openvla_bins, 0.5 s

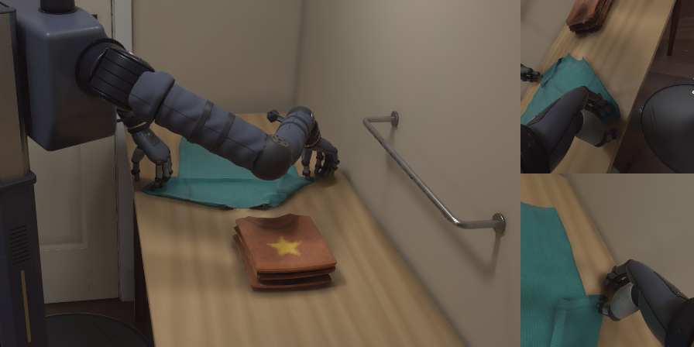R 144 0 1871, -5 87 48, 65 -34 68, 33, tips 15 23 124, 21 71 125, 4 71 125, -12 71 121, -28 73 110. L -292 20 1755, -26 82 51, -89 -41 21, 33, tips 15 -22 124, 20 -70 126, 4 -71 125, -13 -71 122, -28 -73 109. Camera 864, 7 -89 -46

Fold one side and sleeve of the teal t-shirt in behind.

128 131 129 128 128 128 88 129 128 129 128 128 128 128 128 128 128 128 128 128 128 128 128 128 128 128 128 128 90 128 128 128 128 128 127 128 128 128 128 128 128 128 128 128
